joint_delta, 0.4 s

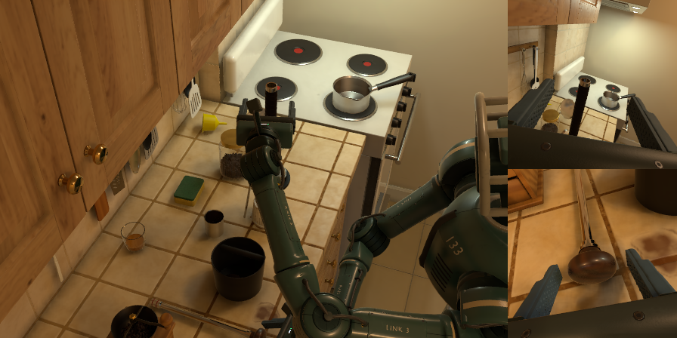R joints 47 -10 -85 75 -9 -94 -88, 493 101 29, 80 -18 -57, -21 -98 1, 77. L joints 98 14 -66 72 -51 39 -34, 529 -138 540, 12 -99 -8, -99 -13 0, 88. Torso joints 503. Base. Camera 331 912 1329, 16 -72 -67, -98 -21 0

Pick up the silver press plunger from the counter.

R500500500500500500500462 B500500500
